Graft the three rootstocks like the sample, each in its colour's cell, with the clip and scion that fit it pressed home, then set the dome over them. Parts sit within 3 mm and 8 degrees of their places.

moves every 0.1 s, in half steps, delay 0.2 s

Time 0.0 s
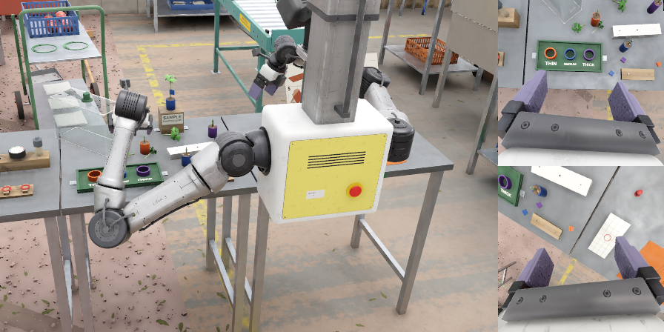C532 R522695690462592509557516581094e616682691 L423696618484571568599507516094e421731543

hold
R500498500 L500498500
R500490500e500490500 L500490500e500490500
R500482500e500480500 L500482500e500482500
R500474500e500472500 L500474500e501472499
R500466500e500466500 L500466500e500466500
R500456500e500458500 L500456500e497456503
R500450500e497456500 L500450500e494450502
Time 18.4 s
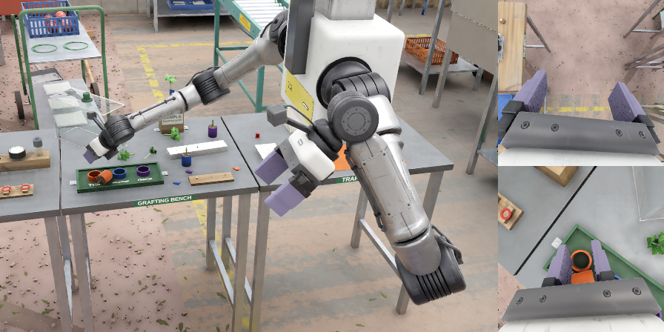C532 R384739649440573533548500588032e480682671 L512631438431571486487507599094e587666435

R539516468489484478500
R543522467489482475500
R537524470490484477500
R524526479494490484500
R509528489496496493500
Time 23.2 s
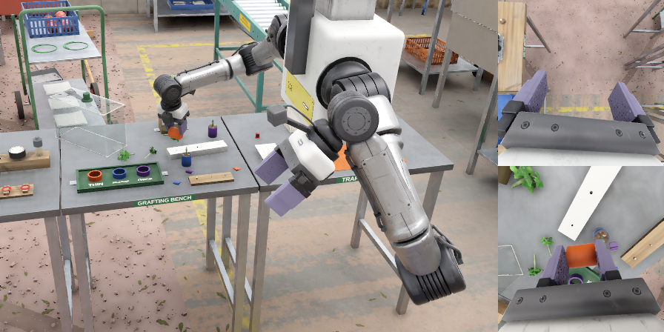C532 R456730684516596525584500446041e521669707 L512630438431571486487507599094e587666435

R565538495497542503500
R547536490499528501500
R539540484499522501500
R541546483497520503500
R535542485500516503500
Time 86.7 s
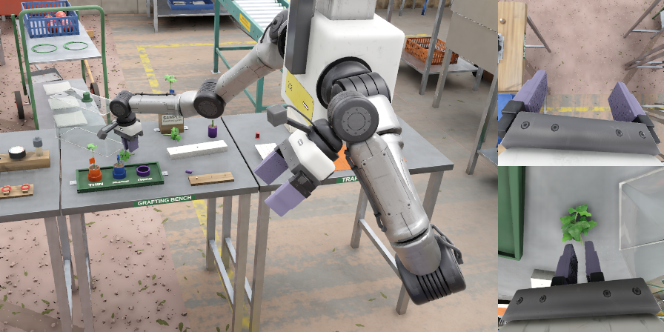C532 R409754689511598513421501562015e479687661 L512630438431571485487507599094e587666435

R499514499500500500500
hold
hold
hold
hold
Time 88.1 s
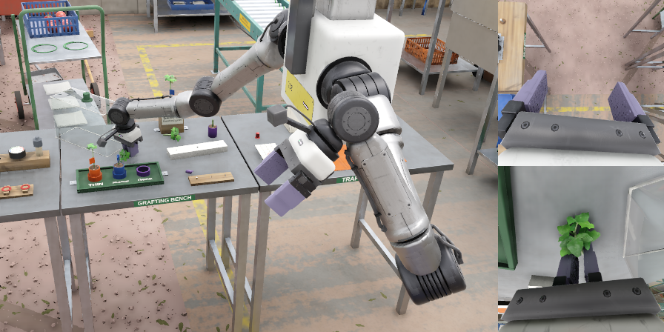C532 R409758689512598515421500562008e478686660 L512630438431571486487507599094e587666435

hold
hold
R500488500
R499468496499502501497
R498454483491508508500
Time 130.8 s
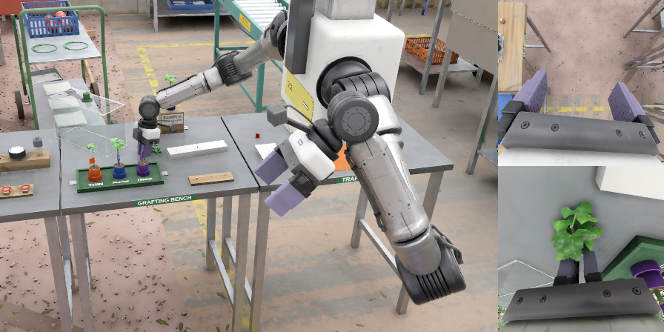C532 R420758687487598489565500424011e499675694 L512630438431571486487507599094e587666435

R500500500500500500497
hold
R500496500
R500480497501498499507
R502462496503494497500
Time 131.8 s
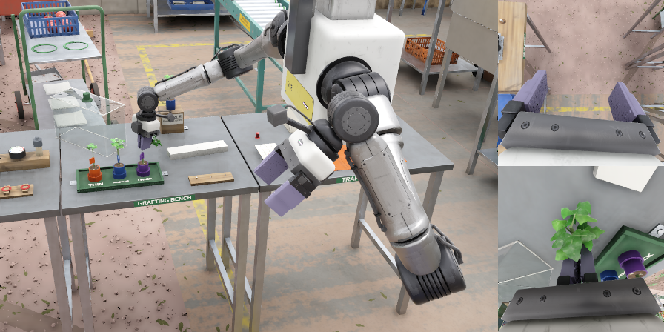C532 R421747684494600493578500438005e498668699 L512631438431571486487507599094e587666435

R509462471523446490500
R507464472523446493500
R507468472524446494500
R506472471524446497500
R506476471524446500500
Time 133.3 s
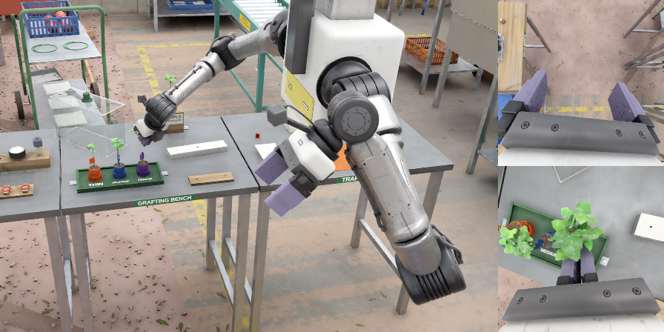C532 R425730659455582537563500577005e494662701 L512630438431571486487507599094e587666435

R498516491502486506500
R499510499
R500506500
R500504500
hold
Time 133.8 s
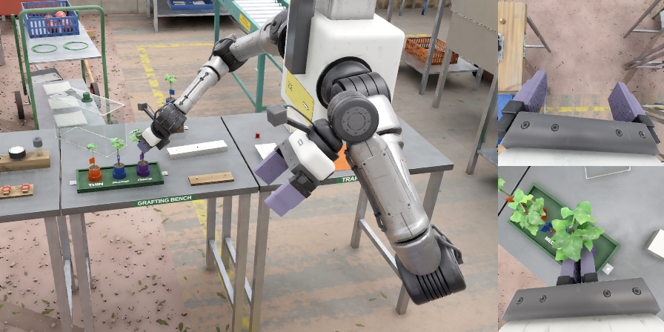C532 R425733656444577531549500587005e495663700 L512630438431571486487507599094e587666435

hold
hold
R500502503
R500504503501500499500
R500506500
hold
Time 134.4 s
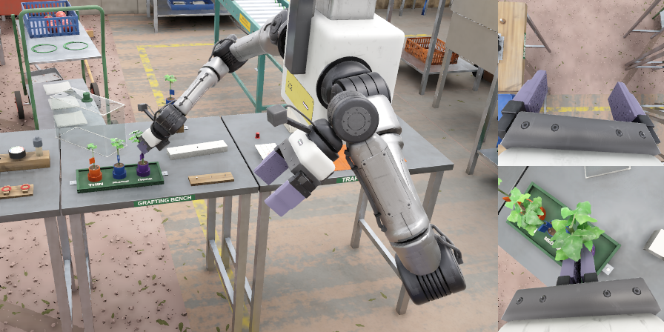C532 R425734656444577532549500587005e495664700 L512630438431571486487507599094e587666435

R500504500
hold
R499504501
R499502501501500504500
R499500501506500513500
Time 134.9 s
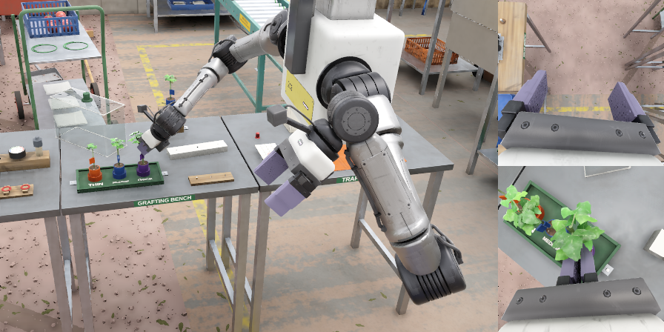C532 R424735656444577532549500587005e495664700 L512630438431571486487507599094e587666435

R500500500513500523500
R503502497515500529500
R504504496518500532500
R503502497518500529500
R503502497515500526500
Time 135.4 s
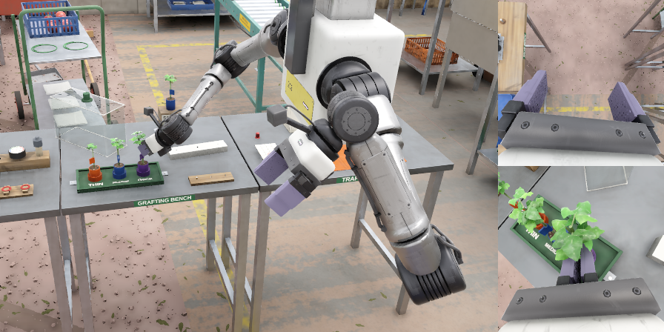C532 R425736656430559540549500587005e497670697 L512630438431571486487507599094e587666435

R503500497509500519500
R504502499506500510500
hold
hold
hold
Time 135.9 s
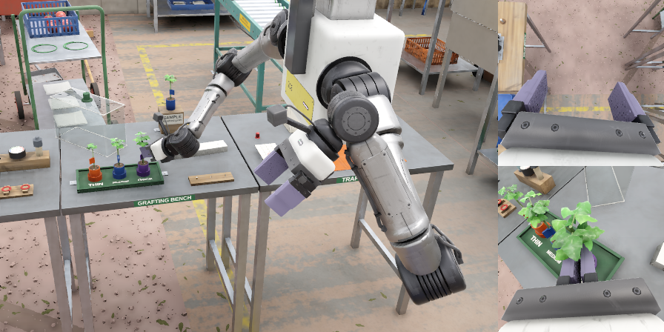C532 R426736655422544544549500587005e498674695 L512630438431571486487507599094e587666435

R500502500
R500506500
R500508500
R500506500
R500506500
R500506500
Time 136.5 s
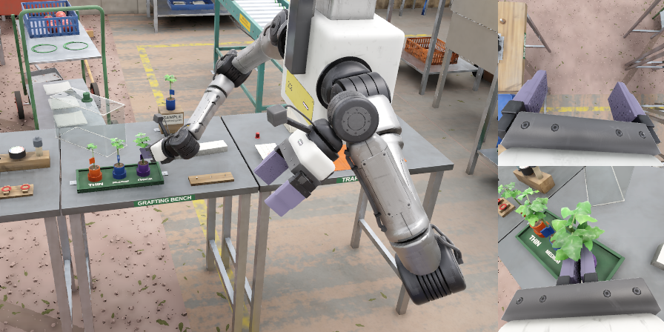C532 R425737655422544544549500587005e498674694 L512630438431571486487507599094e587666435

R500506500
R500500500
hold
R500500500
hold
hold
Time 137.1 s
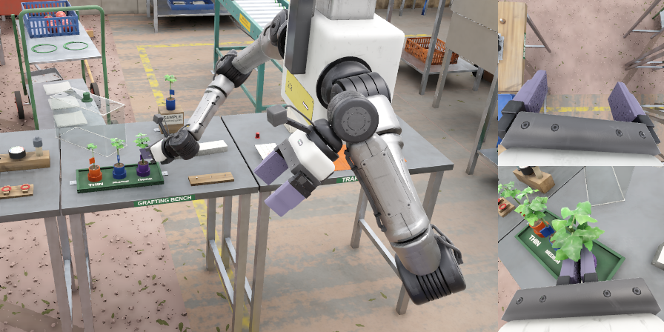C532 R425737655422544544549500587005e498675694 L512630438431571486487507599094e587666435

hold
R500500500500500500540
R500500500500500500540
R500500500500500500540
R500500500500500500540
R500500500500500500535
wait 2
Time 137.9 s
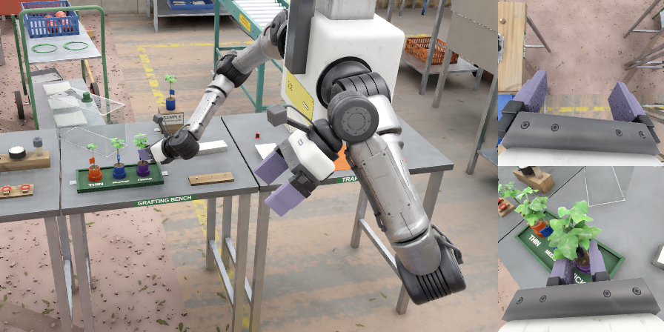C532 R425737655422544544549500587033e498675694 L512630438431571486487507599094e587666435

hold
hold
hold
R507500496
R523498487
R535492479
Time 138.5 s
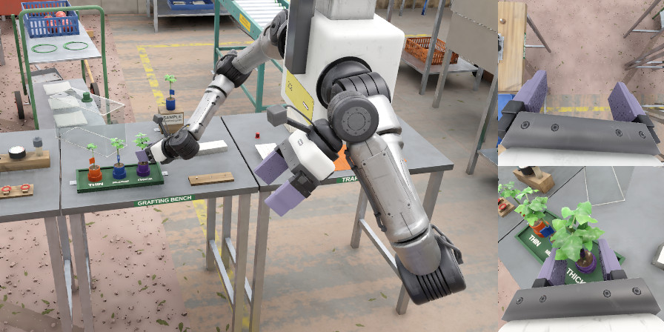C532 R427737655422544544549500587050e499675694 L512630438431571486487507599094e587666435

R535482479
R528466486
R516440491
R506420498
R497406503
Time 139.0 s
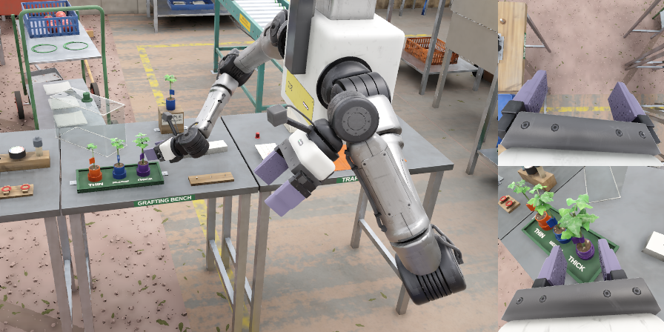C532 R434729651422544544549500587050e500673697 L512630438431571486487507599094e587666435

R484406515499500499500
R463418533496500496500
R442434552496502493500
R429454565496502493500
R423470570495500491500
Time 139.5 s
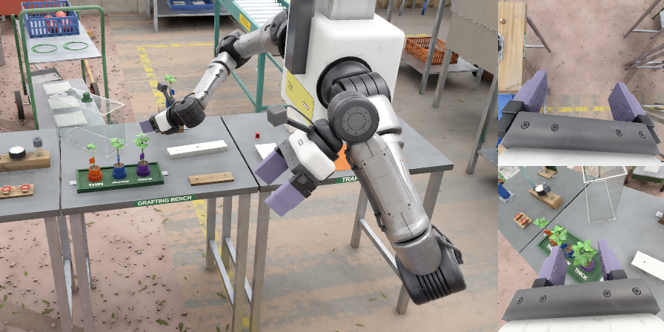C532 R427706657424548544549500587050e499658705 L512631438431571486487507599094e587666435

R420482573494500490500
R422488572494502490500
R429494565495502491500
R440500553496500493500
R452502542498500494500
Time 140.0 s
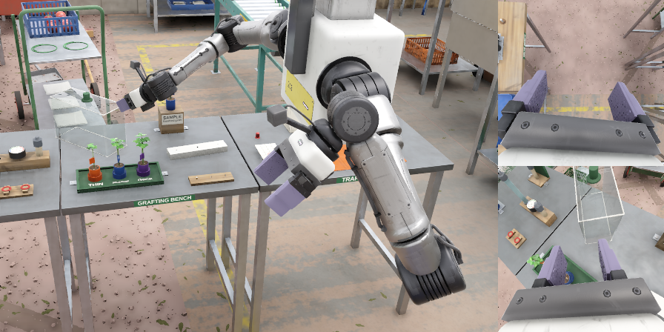C532 R406701677429557542551500586050e497648708 L512630438431571486487507599094e587666435

R455502540496500496500
R444502552495502494500
R429502565495502491500
R422502572495500491500
R419502572495500491500
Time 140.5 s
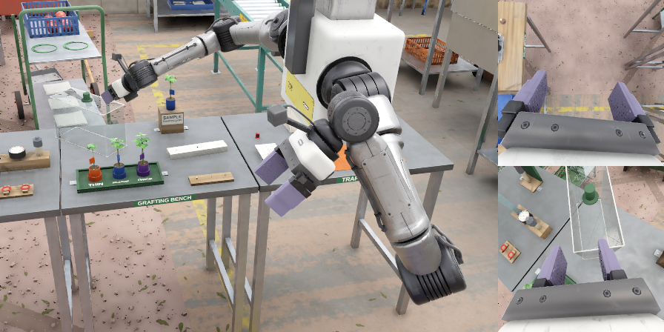C532 R390702691433563540551500586050e492649705 L512630438431571486487507599094e587666435

R422502572496502490500
R428500564495502491500
R445500549496500493500
R465502533499500496500
R484502515
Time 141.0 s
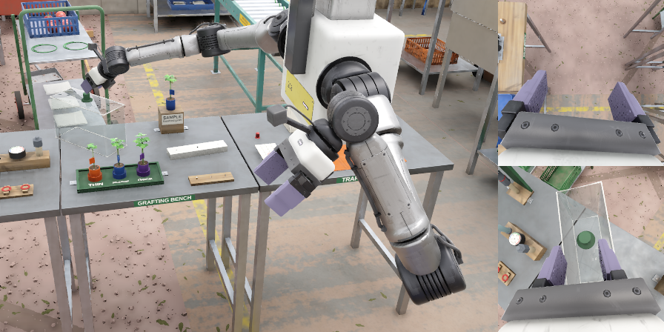C532 R370702709439570537552500585050e478652694 L512630438431571485487507599094e587666435

hold
hold
hold
R496516504
R490530506
R487534506
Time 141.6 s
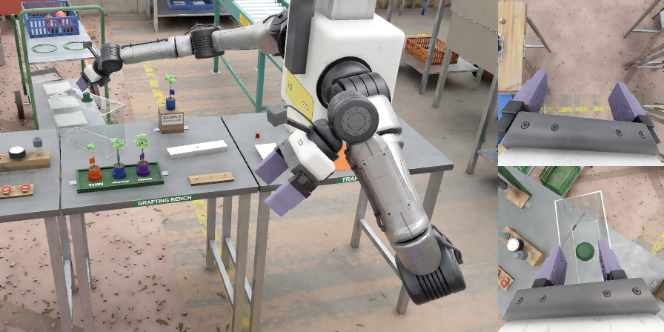C532 R368702711440571537552500585050e475653691 L512630438431571486487507599094e587666435

R487532509
R488530508
R490524506
R493516504
R497510503
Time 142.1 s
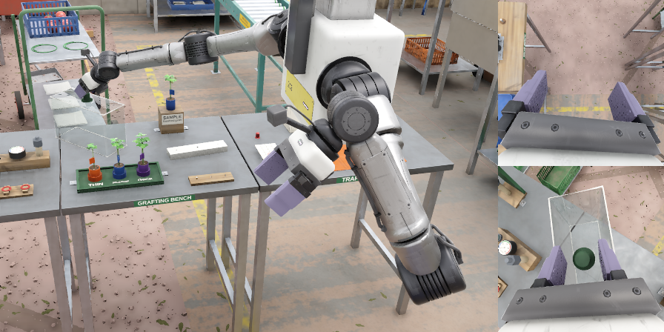C532 R365711714440571537552500585050e469656683 L512630438431571486487507599094e587666435

hold
hold
hold
R499500501500500500467
hold
hold
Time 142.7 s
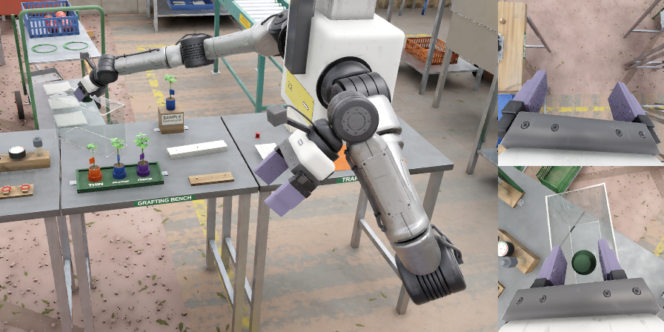C532 R364713714440571537552500585050e468656681 L512630438431571486487507599094e587666435

hold
hold
hold
hold
hold
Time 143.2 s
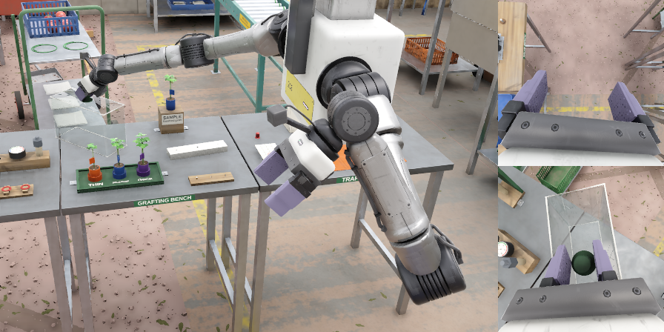C532 R364713714440571537552500585027e468656681 L512630438431571486487507599094e587666435

hold
hold
R501490499
R501468499
R501450499
R502444496500498500500
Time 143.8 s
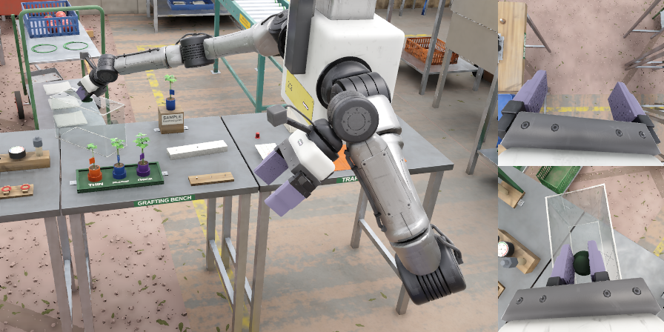C532 R364712714440571537552500585023e469655683 L512630438431571485487507599094e587666435

R508444482500492500500
R519440464500486500500
R530436449500482500500
R537426436499476501500
R543422425499472501500
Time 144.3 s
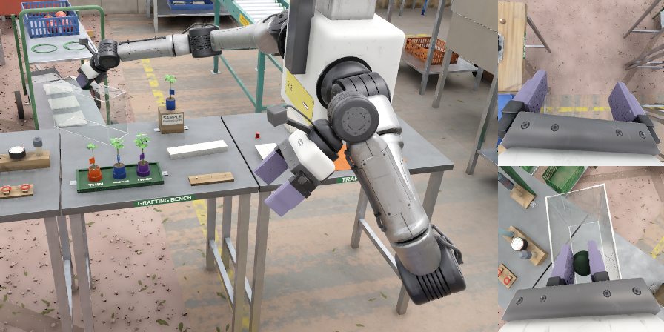C532 R367696708437571533546499589023e478649695 L512630438431571486487507599094e587666435

R545424421500470500500
R546430416500470500500
R549436411500468500500
R551446407499466499500
R554458401497466500500
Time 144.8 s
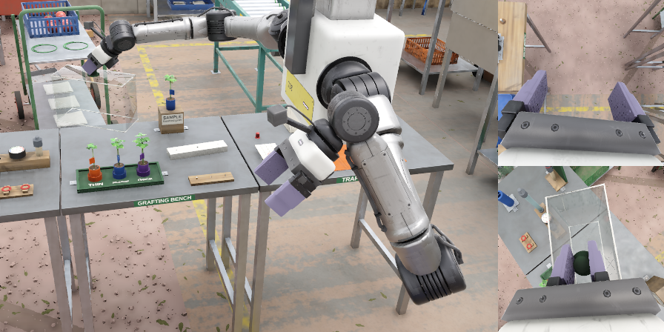C532 R379676687431571515521499598023e490638707 L512630438431571486487507599094e587666435

R557474399499464501500
R560490396500462500500
R557502401500464500500
R549510414500468500500
R536522438500478500500e500498500
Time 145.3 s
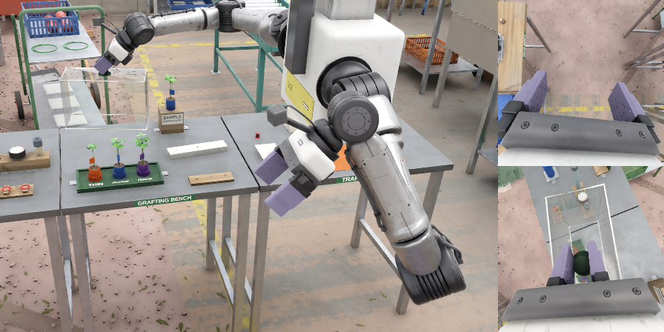C532 R395668660430571492488500599023e495634711 L512630438431571486487507599094e587666435

R519536467497488500500
R505550488
R502564496500498500500
R501572499
R500574500
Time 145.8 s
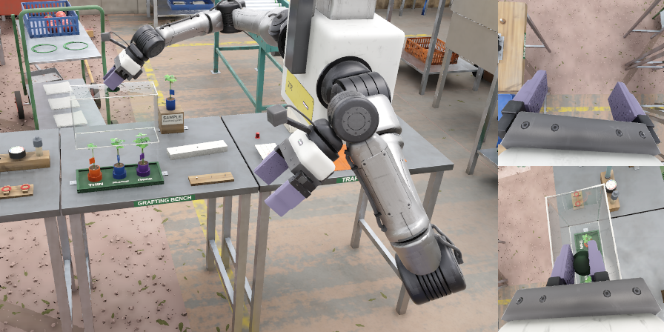C532 R402680648432570481474500596023e494637710 L512630438431571486487507599094e587666435

R500572503
R501572501
R501566501
R501558499
R500540500
